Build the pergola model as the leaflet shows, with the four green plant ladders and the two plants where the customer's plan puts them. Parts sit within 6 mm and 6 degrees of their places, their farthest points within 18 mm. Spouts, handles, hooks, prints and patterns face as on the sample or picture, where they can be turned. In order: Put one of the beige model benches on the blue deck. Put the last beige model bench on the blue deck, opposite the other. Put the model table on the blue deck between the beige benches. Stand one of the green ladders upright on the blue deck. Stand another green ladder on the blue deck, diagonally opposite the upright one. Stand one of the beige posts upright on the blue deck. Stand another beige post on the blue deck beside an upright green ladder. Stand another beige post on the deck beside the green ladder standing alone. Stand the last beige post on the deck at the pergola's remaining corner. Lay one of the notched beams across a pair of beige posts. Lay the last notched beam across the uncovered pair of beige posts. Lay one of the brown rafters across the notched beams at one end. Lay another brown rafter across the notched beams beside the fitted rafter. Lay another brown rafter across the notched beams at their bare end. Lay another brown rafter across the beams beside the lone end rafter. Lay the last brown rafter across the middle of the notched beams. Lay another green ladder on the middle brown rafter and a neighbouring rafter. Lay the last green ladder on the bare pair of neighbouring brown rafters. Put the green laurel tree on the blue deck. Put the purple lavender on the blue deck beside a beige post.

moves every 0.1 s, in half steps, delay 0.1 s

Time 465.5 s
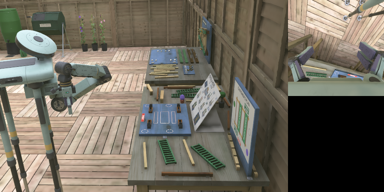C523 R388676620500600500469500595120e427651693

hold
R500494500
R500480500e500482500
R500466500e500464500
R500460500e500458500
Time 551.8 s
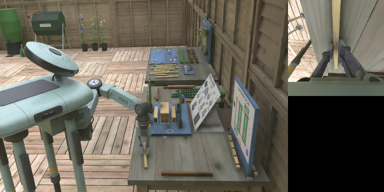C523 R492735599501597475600500504014e418662665

R500488500
R500476500
R505460507504500500500
R513448514509500501500e505476491
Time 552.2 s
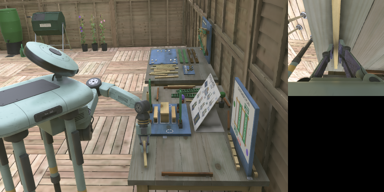C523 R492731599501597476600500504014e418661665

R523450525518502501500e525490493
R535460536527502502500e545500494
R541466542533502503500e556494491
R541466542536502502500e556488486
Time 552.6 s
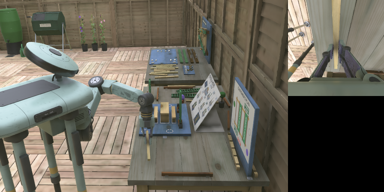C523 R498721606500600491600500503014e422658663

R540466543537502500500e554484482
R540470543537502500500e548472477
R541470544537502500500
R540468543537502500500e543472474
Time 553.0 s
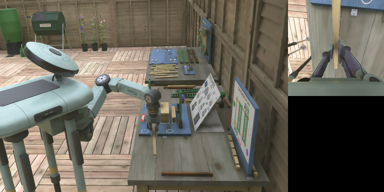C523 R507714615499598518600501501014e434654659

R541466544537502500500e544488479
R540470543535502499500e540482474
R540470543537502500500e534470469
R540468543537502500500
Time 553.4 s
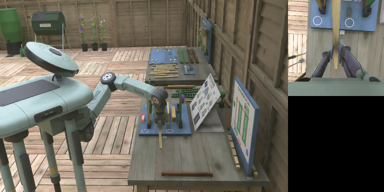C523 R516707625500590544600500500014e443649653

R541468544536504498500
R541468544536504498500
R540468543535502499500
R541468544537502500500
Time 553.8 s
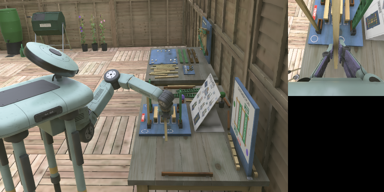C523 R525700635501575566600500499014e450643646

R542470543535504499500e532496477
R542472543536504498500e532514488
R541474544536502498500e532516488
R543476545535502499500
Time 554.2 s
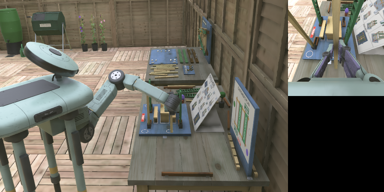C523 R534693644502555584600500497014e457642641

R543480545537504500500
R545484546536504498500
R546494549529504498500
R543506545521504500500
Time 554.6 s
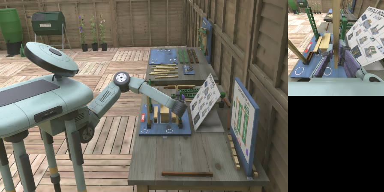C523 R544689654504531595600500496014e464644636

R530516531512502500500
R514520515
R504514505
R501508503
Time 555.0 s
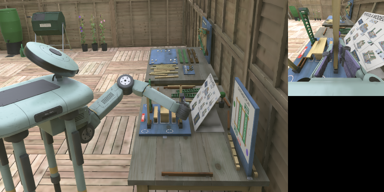C523 R550691660505524597600500495014e468647635

hold
hold
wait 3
R500506500
R500510500
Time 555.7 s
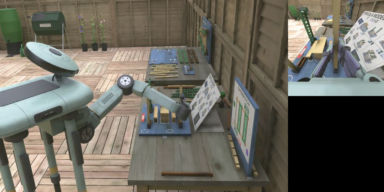C523 R550692660505524597600500495014e468648635

R501512498
R501510498
R500512500
R500516500
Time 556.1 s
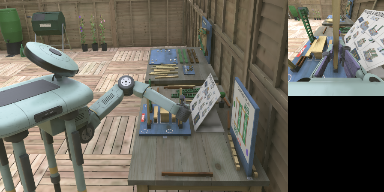C523 R550695660505524597600500495014e469649635

R500520500
R500524500
R502528501
R501528503
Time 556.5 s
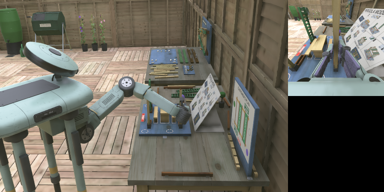C523 R550698660505523597600500495014e470651636

R501524503
R501518503
hold
hold
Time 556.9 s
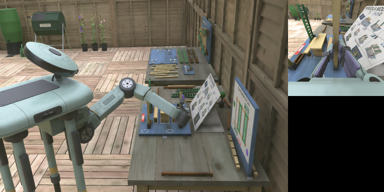C523 R550700660505523597600500495014e471653636

R502516501
R502520501
R501522503
R501520503
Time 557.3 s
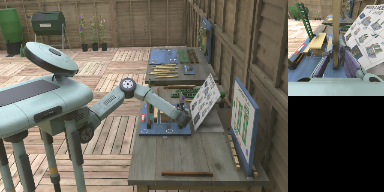C523 R550702660505523597600500495014e471653636

hold
hold
R501508503
R501504503497500501519
R501502503
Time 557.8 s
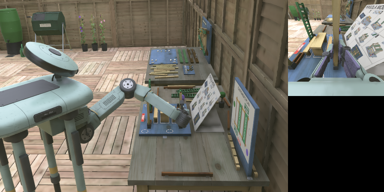C523 R550702660505523597600500495014e471654636

hold
hold
hold
hold
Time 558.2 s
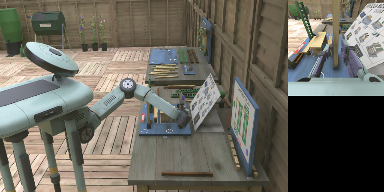C523 R550702660505524597600500495033e471654636

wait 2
R500498488
R496494475
R483492465497498498500
R464492463491492495497
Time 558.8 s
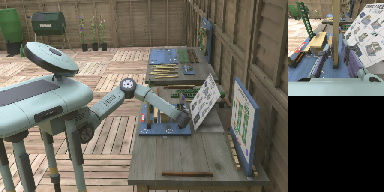C523 R549702657505524597600500495033e471653636

R439496477485486489500
R423500490478480485500
R423502502475478483500e451484534
R434502506478478483500e453486530
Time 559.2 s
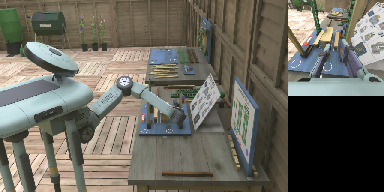C523 R537701652499535594600492504030e465651640

R450502515478478483500e458496529
R464502523476476482500
R476502530476478482500
R482502531478478483500
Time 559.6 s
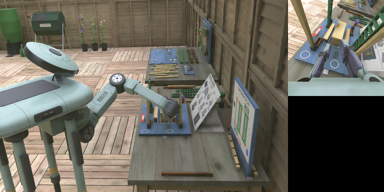C523 R526701655490551585596481522030e456649647

R484502532478478483500
R487502531476480482500
R487500531476480482500
R487498531478480483500
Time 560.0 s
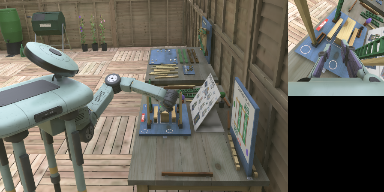C523 R522702662486568572587474541030e448652652

R488498530479480481500
R488500530479480481500
R490498533479478481500
R496496539478480483500
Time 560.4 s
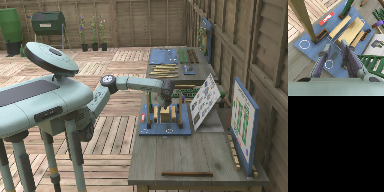C523 R519701669486581557575471559030e441655657

R508494551479480481500
R518494561479480481500
R527496569479480481500
R534494577479480481500
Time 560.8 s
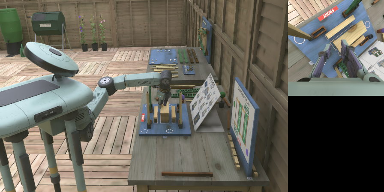C523 R521700679490591540561473575030e438659660

R534498573482484483500
R530504561487486486500
R519516536494492490500
R508522514
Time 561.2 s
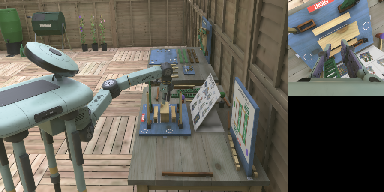C523 R528700695498597525546479586030e444663658

R502514504
hold
R501500498500500500500
hold
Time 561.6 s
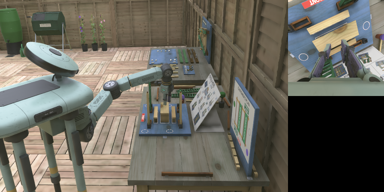C523 R529703697499597525545478586030e444664659

hold
hold
B503502500
B509504500
R499502502 B516507500
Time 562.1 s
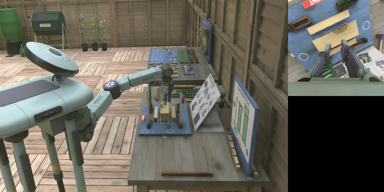C523 R529702697499597525545478587030e445664659

B523510500
B529513500
B534516501
B539518501
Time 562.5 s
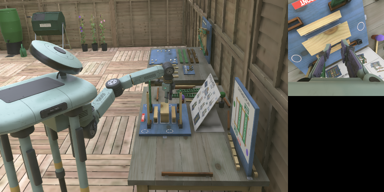C523 R532703707499597525545478587030e448664669

B544520500
B549522500
B554525501
B556526501
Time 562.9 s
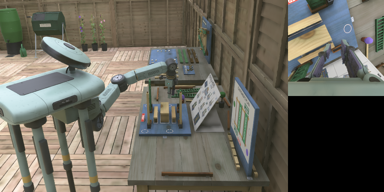C523 R539702727499597525545478587030e455664689

B559527501
B562528500
B562528500
B564529501
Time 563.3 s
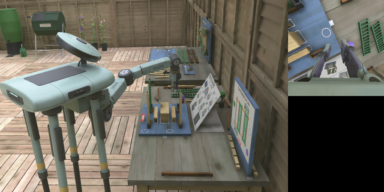C523 R548703755499597525545478587030e464664717

B565530501
R501504503 B563529501
B564529501
B562528500
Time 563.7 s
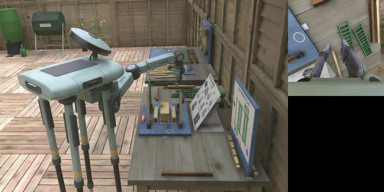C523 R558703785499597525545478587030e473664747

B560527500
B556525501
B552524501
B549523500
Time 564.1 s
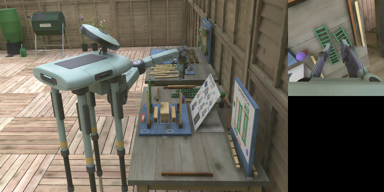C523 R567703813499597524544479587030e483664774

B545520500
B540518501
B534516501
B528513500
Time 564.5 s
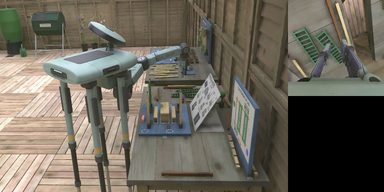C523 R574703834499597524544479587030e490664796

B522510500
B515507500
B509504500
hold
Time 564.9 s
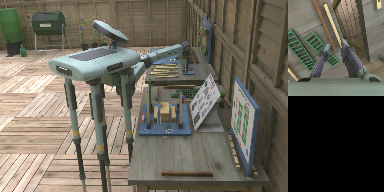C523 R577703845499597524544479587030e493664806

hold
hold
hold
hold
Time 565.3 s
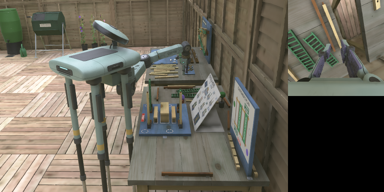C523 R577703845499597525544478587030e493664807

R498492503
R494482506497498498500
R484482521491492495500
R473490535487486490500
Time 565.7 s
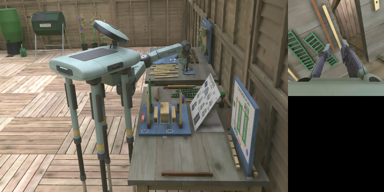C523 R577701846499597524544479587030e493664807

R469504542483482486500
R469518538479478484500
R478536527480478482500
R485550519482478483500
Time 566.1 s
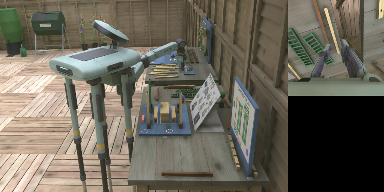C523 R571701854506599511530487595030e489666809

R492558509483478481500
R497558501485478482500
R499562497488482484500
R500560496493488489500
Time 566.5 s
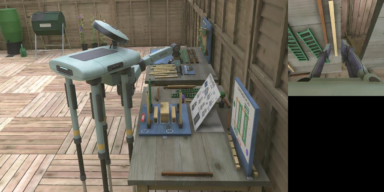C523 R569714857519598501512497599030e480676814

R499548497497492494500
R501528498
R500512500
R500506500
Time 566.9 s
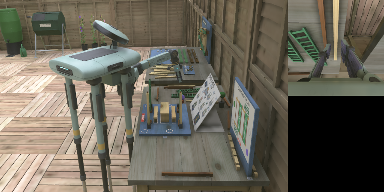C523 R569724856524597499506500600030e475683815

hold
hold
hold
R500510500
R498524499
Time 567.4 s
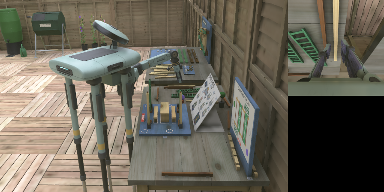C523 R569725856524597499506500600030e475683815

R498538499497500501500
R500542500
R500536500
R500522500
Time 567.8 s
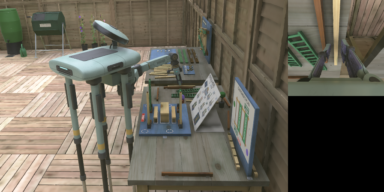C523 R568732856524597498506501600030e475687816

R500512500
hold
hold
R500500500500500500470
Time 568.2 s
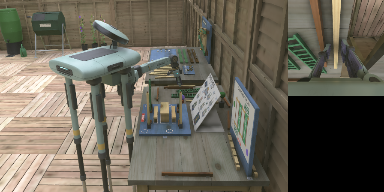C523 R569735856524597498506501600030e474688816

hold
hold
hold
hold
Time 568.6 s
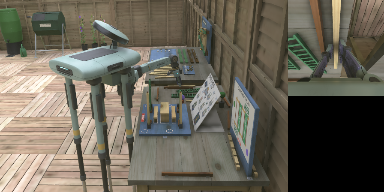C523 R569735856524597498506501600014e474688816

hold
hold
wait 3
R500488500
R498474499500502500500
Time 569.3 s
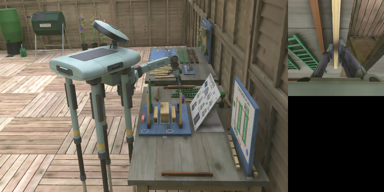C523 R569735856524597498506501600014e474689816

R495458493502506501500
R490452485501510503500
R487462479500520507500
R484478475501530510500
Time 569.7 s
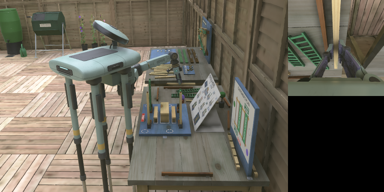C523 R567727854523597497510500599014e474684816

R484486472502534513500
R483486477502534513500
R484486475503536511500
R484488472505536512500
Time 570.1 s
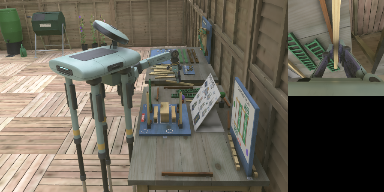C523 R564723849514599495534500594014e475681815

R484488475506534510500
R484488475506534510500e500494500
R482490476506534510500
R484490475506534510500
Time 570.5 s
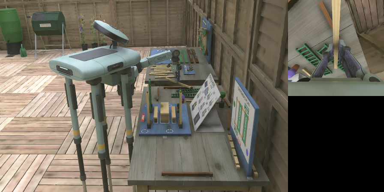C523 R560720843505600497558500582014e474678815

R484488475508534509500e486468497
R484488475509536508500e486458497
R484488475508534507500
R484490475508534507500
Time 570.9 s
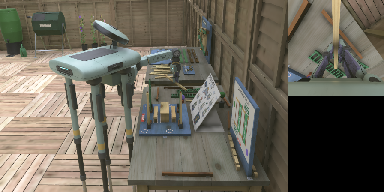C523 R557718837498600503577500563014e471672815

R483490477509534508500e482468495
R484488475510534506500e479458493
R484488475509534505500
R484490475509534505500
